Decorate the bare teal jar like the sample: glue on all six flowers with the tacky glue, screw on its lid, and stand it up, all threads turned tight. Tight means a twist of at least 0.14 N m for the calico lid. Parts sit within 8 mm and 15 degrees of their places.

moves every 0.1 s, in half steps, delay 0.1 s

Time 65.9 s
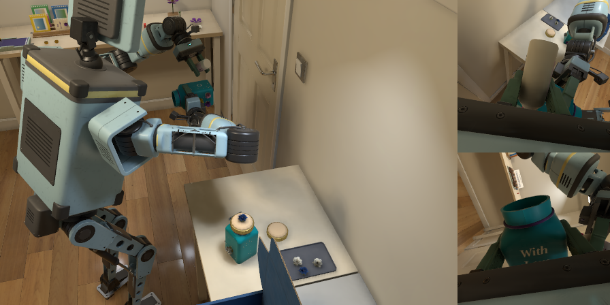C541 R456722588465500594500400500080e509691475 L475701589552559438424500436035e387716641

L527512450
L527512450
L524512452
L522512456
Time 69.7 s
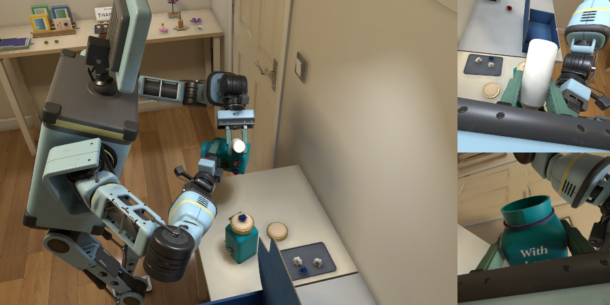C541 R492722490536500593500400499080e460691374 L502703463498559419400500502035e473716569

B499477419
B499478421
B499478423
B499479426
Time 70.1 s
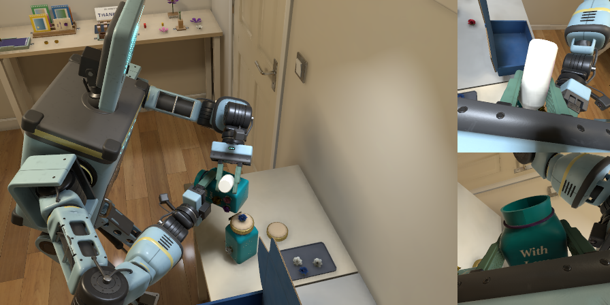C541 R487722455557500582500400499080e428691350 L490703426479559422403500526035e488716536

B499480430
B499481434
B500483440
B500484445
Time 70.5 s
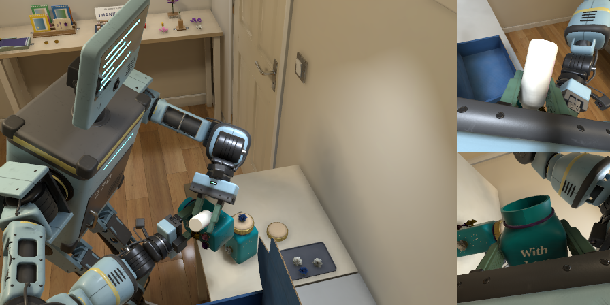C541 R477722431571500571500400499080e397691336 L476703401465559427410500543035e493716506

B500486451
B500488458
B500490464
B500492471
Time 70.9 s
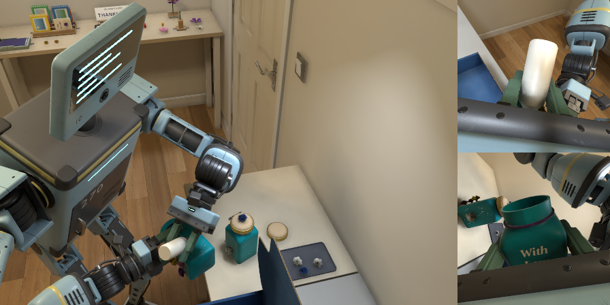C541 R468722414580500560500400499080e375691330 L463703384456559432416500554035e494716486

B500494479
B500496487
hold
hold
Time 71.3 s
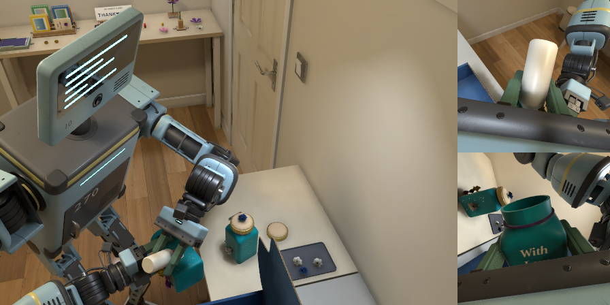C541 R464722408582499557500400499080e368691329 L458703379453559434419500558035e493716479

hold
hold
hold
R524522520e540524504 L537490511504486498500
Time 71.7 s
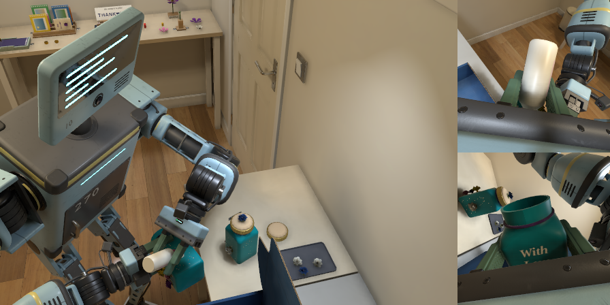C541 R465722409582500557500400499080e368691329 L458703380453559434419500558035e493716479

R549544541e583538514 L574480525508470497500
R560554550 L593480540508464497500
R560552548 L592484550506466497500
R556554547498500500500 L587492558506466497500
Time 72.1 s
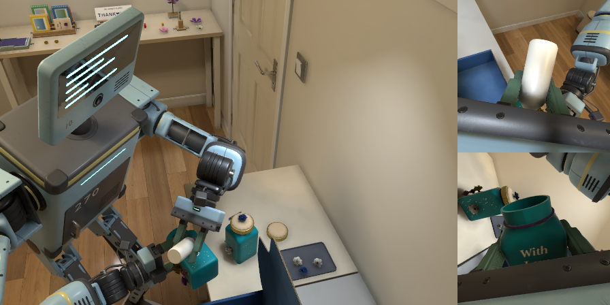C541 R478734419582499557500400499080e387699333 L479700389474564428406499534035e499712489

R556552545 L583494564506466499500
R556554545e578536543 L578504569504468498500
R554550543e570532544 L576512573502470498500
R532530527 L571516577502470498500
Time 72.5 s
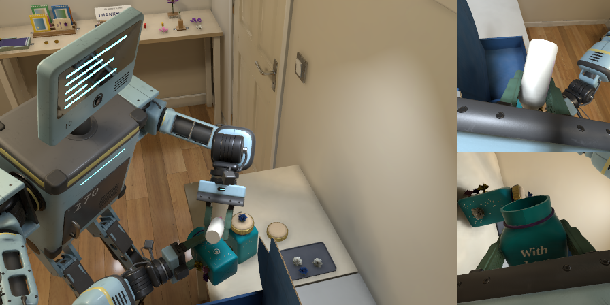C541 R490745429582500557500400500080e404707342 L496701404492566425400500510035e504712504

R509508509 L567520578502472498500
L561528578500474498500
L559534580500474498500
L555538581500474498500
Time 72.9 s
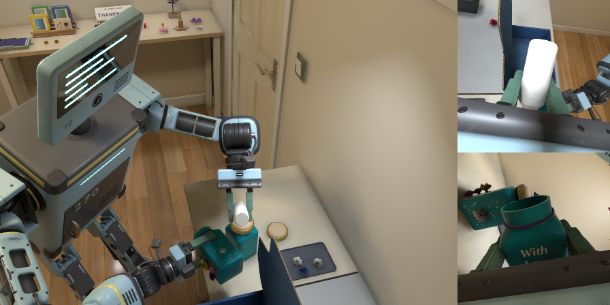C541 R490746429582500557500400500080e405708343 L510708421509566425401501489035e504717523

L553542581500474498500
R500498500 L547548579498476498500
L545552578498478498500
L541556578498478498500
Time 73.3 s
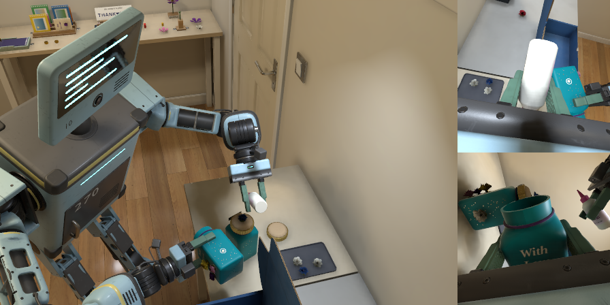C541 R490745429582500557500400500080e405708343 L521718438523565427404501471035e500722542

L539560576498478498500
L536564573498480498500e458506589
L532568573496482498500
L528570571496482498500
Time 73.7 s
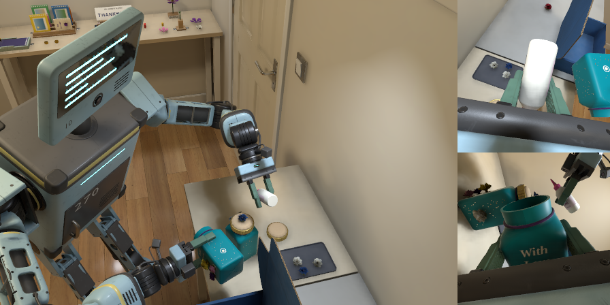C541 R490745429582500557500400500080e405708343 L528731452533563429409502459035e490724562

L526572569496482498500
L524574566496482498500
L520578564496482498500
L519578562496484496500
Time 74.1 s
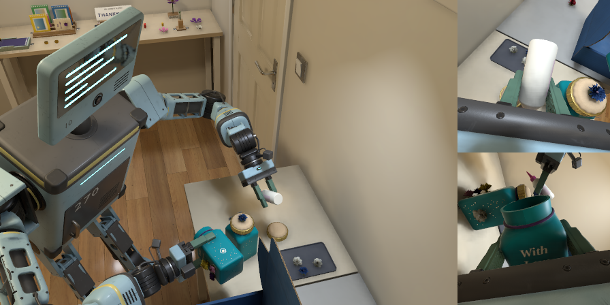C541 R490745429582500557500400500080e405708343 L533748467543560433415501447035e480722576

L517580560496484496500
L515582558496484498500
L511578553496486498500
L505550533
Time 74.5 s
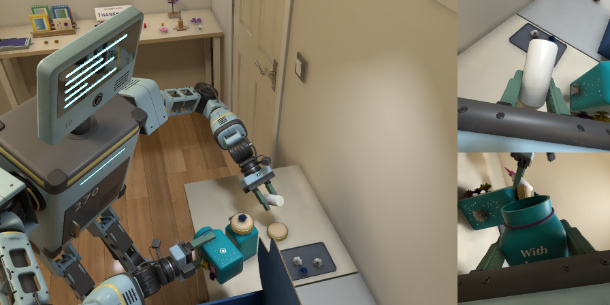C541 R490745429582500557500400500080e405708343 L537767480552557436423500437035e473722583

hold
hold
hold
L520504480489492507500
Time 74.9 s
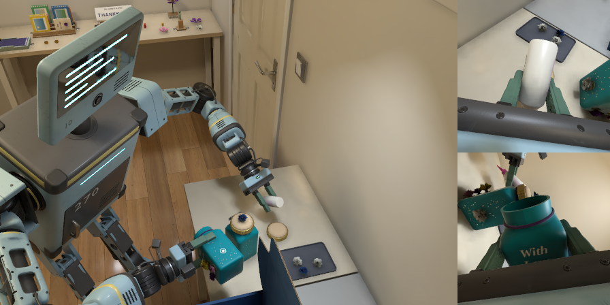C541 R490745429582500557500400500080e405708343 L537768480553556436423499436035e472723583

L538510459481486512500
L545512450479484512500
L545510450479484512500
L545510452477484514500
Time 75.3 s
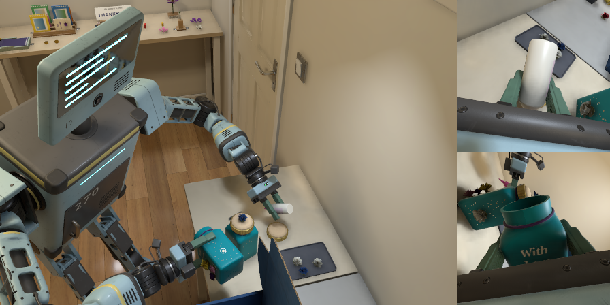C541 R490745429582500557500400500080e405708343 L547770469555551434432481429035e474736572

L545508452477484514500
L545510452477486512500
L540512455479486512500
L522514474487492507500
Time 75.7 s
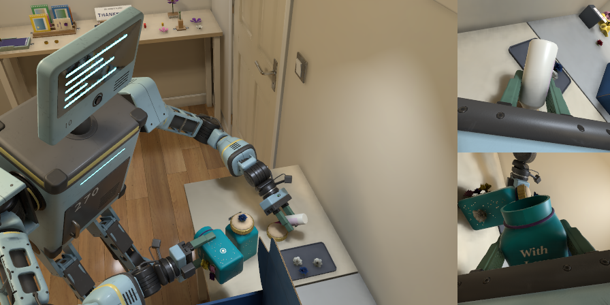C541 R490745429582500557500400500080e405708343 L556772459557546432442463427035e477746559

L507516493
L500514502
L500508502
L500504500
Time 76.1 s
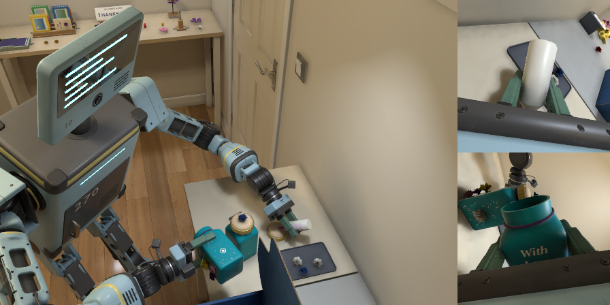C541 R490745429582500557500400500080e405708343 L557774459557546431443462427035e477748557

hold
hold
hold
L494478503496496504500
L485458509491494509500
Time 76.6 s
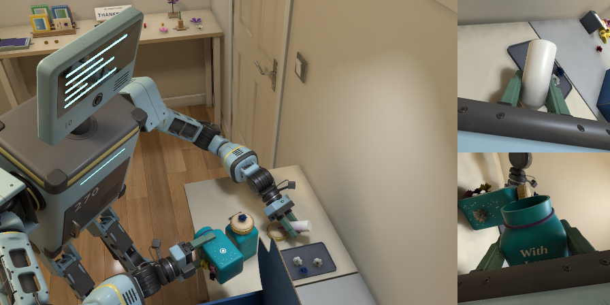C541 R490745429582500557500400500080e405708343 L557774459557546432443462427035e476748557

L475458514487490515500
L466472517482484520500e480504524
L462478521478482524500e474508526
L462478521478484524500e468510523
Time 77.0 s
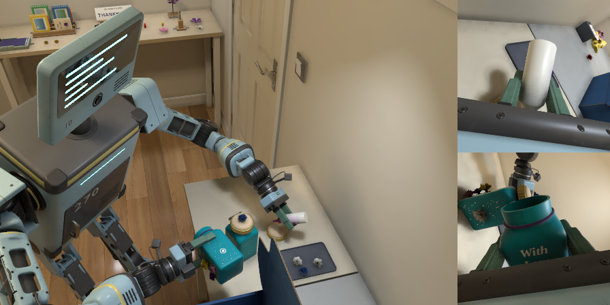C541 R490746429582500557500400500080e405708343 L551767462557546432456447428035e472748563

L464478519478484524500
L464480519478484524500
L462484519478484524500
L464484519478484524500
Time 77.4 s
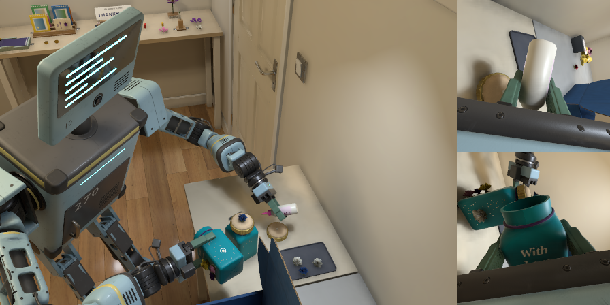C541 R490745429582500557500400500080e405708343 L542762468557545431479426435035e464751567

L464486519480482524500
L466486519480482524500
L466488517478484524500
L466490517478484524500
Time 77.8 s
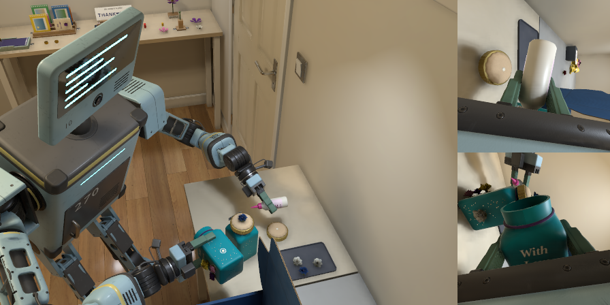C541 R490745429582500557500400500080e405708343 L535759472557545431500416445035e456755568

L469492515478484524500
L470492515480484524500
L470494515480484524500
L472494516478484524500
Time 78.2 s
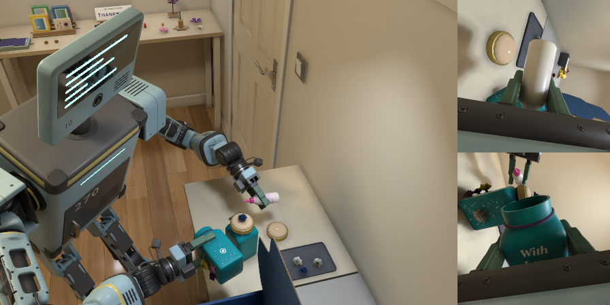C541 R490745429582500557500400500080e405708343 L528757475557544431522411461035e447759568

L475496514478484524500
L475498512480484524500
L477500512480484524500
L477498512478484524500
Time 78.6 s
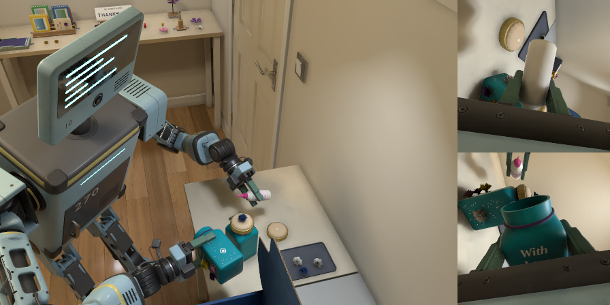C541 R490745429582500557500400500080e405708343 L523756479557544430543412479035e439763566

L479500510478482524500
L483500509480482524500
L485504509480484524500
L485504509480484524500
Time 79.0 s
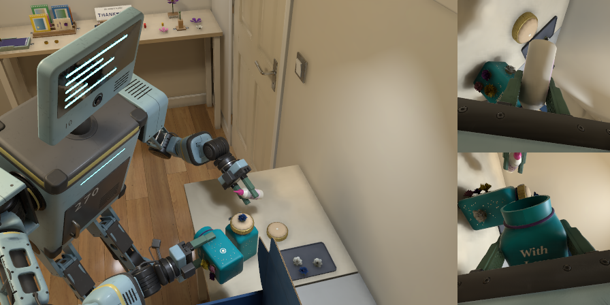C541 R490745429582500557500400500080e405708343 L519756481557544430561420500035e431766561

L487506507478484526500
L490506505478484524500e477510484
L492508503480484524500e480510482
L494508503480484524500
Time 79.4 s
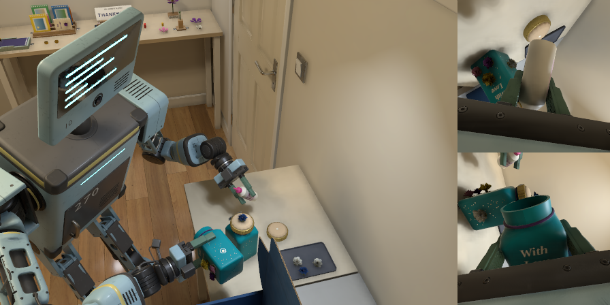C541 R490745429582500557500400500080e405708343 L516758483557543430575437522035e426769557

L498510502478484524500
L500512500478484526500
L502512498480484526500
L504514496480484524500
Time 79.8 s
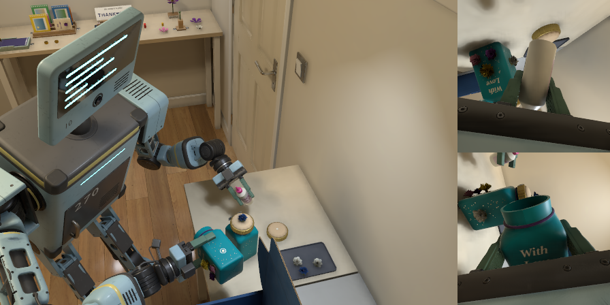C541 R490745429582500557500400500080e405708343 L516760483557543430581456538035e423772550

L507514495480484524500
L511516493480484524500
L513518491480484524500
L515518491480484524500
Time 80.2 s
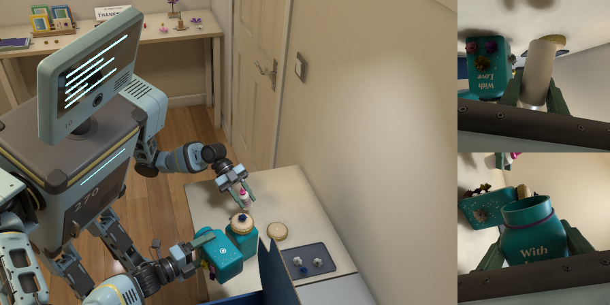C541 R490745429582500557500400500080e405708343 L518764481557542429582482555035e421774542

L517518491480486522500
L515522491484488521500
L509526495491492511500
L502530498
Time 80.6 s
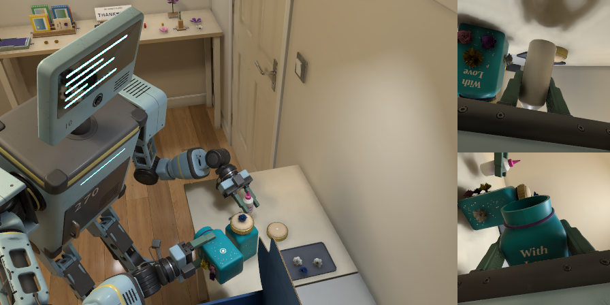C541 R490745429582500557500400500080e405708343 L521768479557542429578500562035e421776536

L500530500
L498526500
L500516500
L500508502
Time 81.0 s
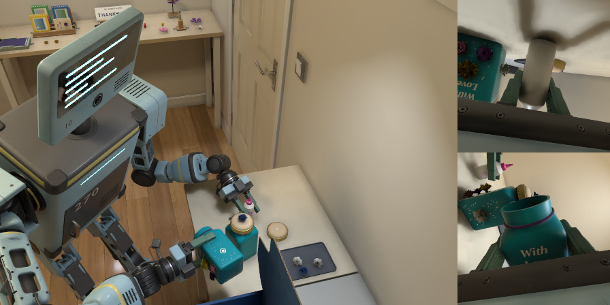C541 R490745429582500557500400500080e405708343 L522773479557542429578500563035e419776536

hold
L500506500
L500506500500500502521
hold
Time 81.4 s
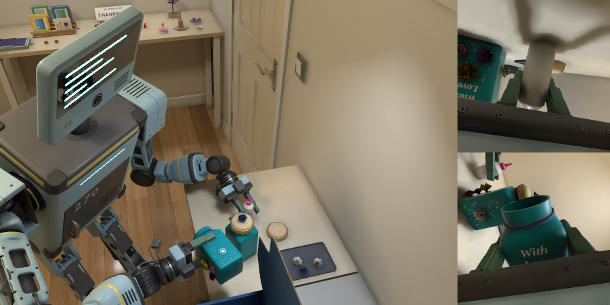C541 R490746429582500557500400500080e405708343 L521774479557542429578500563045e419776536

hold
hold
L500494502
L493464509
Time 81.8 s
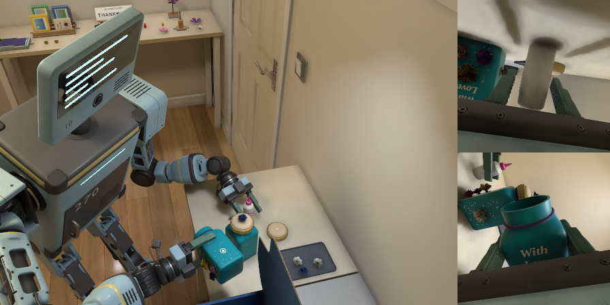C541 R490745429582500557500400500080e405708343 L521774479557542429578501563056e419776536

L486430519
L484416523
L484416521
L486422517504502498500
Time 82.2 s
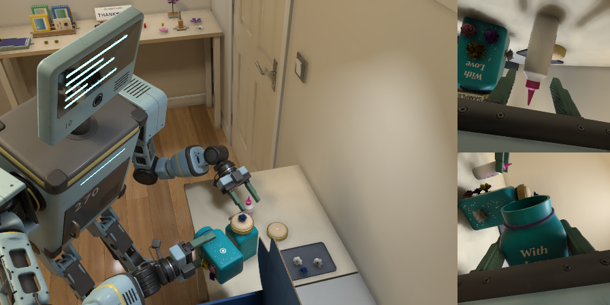C541 R490745429582500557500400500080e405708343 L519760483557542429578500563056e423775539

L489432513509506495500
L497448506515512487500
L504466498522516484500
L507474491524518482500
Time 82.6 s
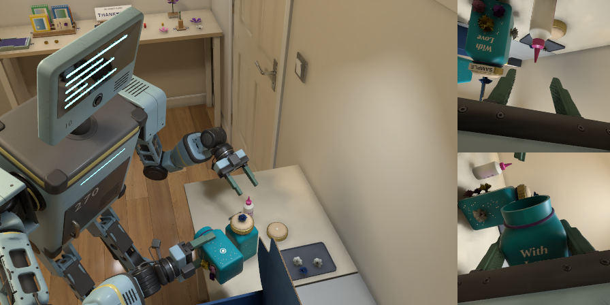C541 R490745429582500557500400500080e405708343 L517746485555545430582487556056e434773545

L509476489524520480500
L509476491524520480500
L509476491524520482500
L509478491524522482500
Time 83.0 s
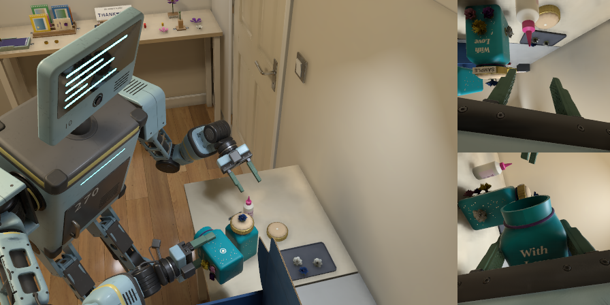C541 R490745429582500557500400500080e405708343 L519741483552551431585466539056e446769551

L509480489524522482500
L511480489524522482500
L511482489524522482500
L511484487522522484500
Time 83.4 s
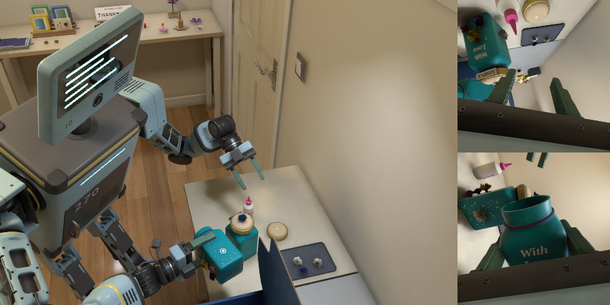C541 R490745429582500557500400500080e405708343 L521737481548555432584450519056e457762555

L511484487522524484500
L511484487522524482500
L511486487522524482500
L511488487522524484500
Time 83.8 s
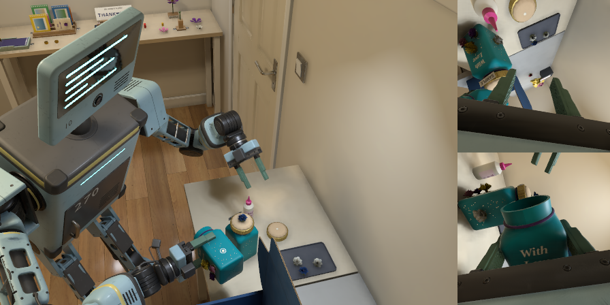C541 R490745429582500557500400500080e405708343 L523734478544560434578438495056e467755558

L511490485520526484500
L511490485520526484500
L513492485520526484500
L513494485520526484500
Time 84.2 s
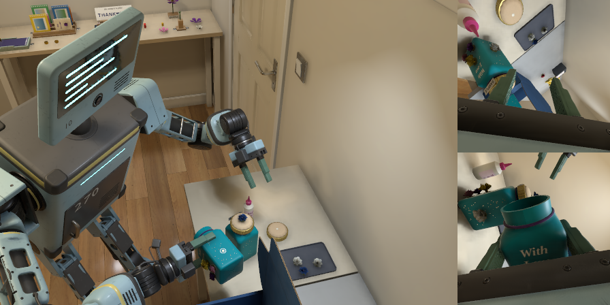C541 R490745429582500557500400500080e405708343 L526732474539566436564430468056e476748558

L513494485520526484500
L514496483520528484500
L514498483517528486500
L514498483517528486500
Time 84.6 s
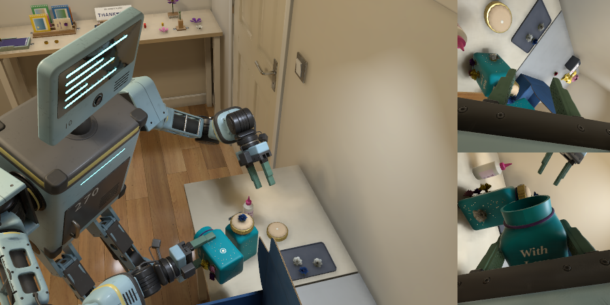C541 R490745429582500557500400500080e405708343 L528731471536570438548430448056e482742557

L513498485515526485500
L509500491509516491500
hold
hold
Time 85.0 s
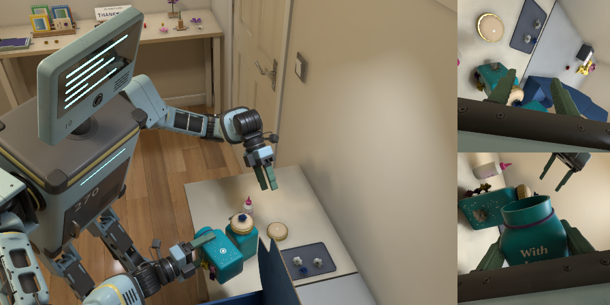C541 R490745429582500557500400500080e405708343 L531731468533573440533431435056e485739555

hold
L505500492509512495500
L511502485515524487500
L516506483517530486500
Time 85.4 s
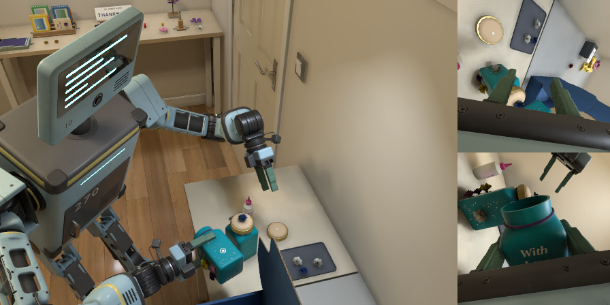C541 R490745429582500557500400500080e405708343 L532732466530575441521435427056e487737554

L514508483515530485500
L514506483515530487500
L514508481515530487500
L516510481515530487500
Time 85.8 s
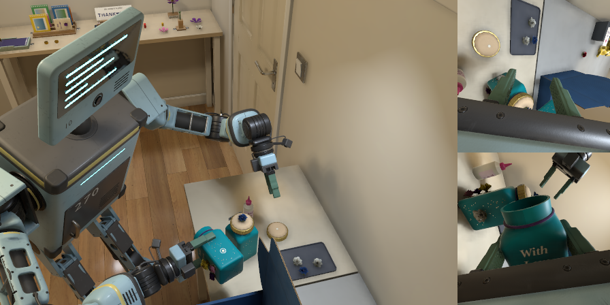C541 R490745429582500557500400500080e405708343 L536733462525579444496443418056e491734550

L516512481515532487500
L516514483513532487500
L514516483513532487500
L514516481513532487500
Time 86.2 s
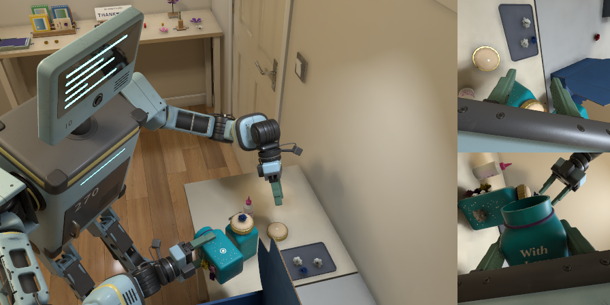C541 R490745429582500557500400500080e405708343 L539737458520583447470454416056e494732545

L516516481513532487500
L516520483511532489500
L514522483511532489500
L514522483511532489500
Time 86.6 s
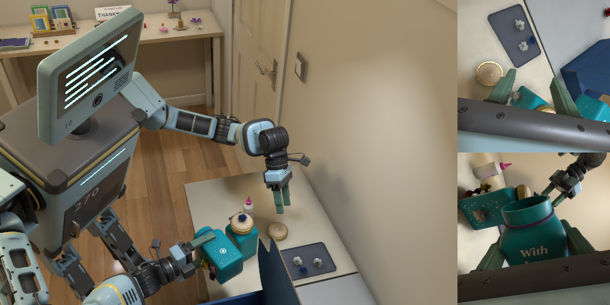C541 R490745429582500557500400500080e405708343 L542740454516585450449464422056e497730540

L516524481511534489500
L516526481511534489500
L514528483509534489500
L514528483509534489500
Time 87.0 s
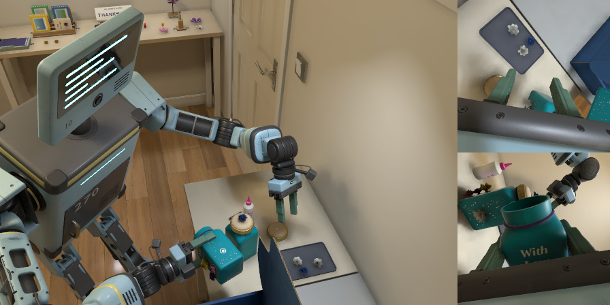C541 R490745429582500557500400500080e405708343 L545746450511588454428475435056e499729535

L514530483509534491500
L516530483509534491500
L514534483509534491500
L514536483507534491500
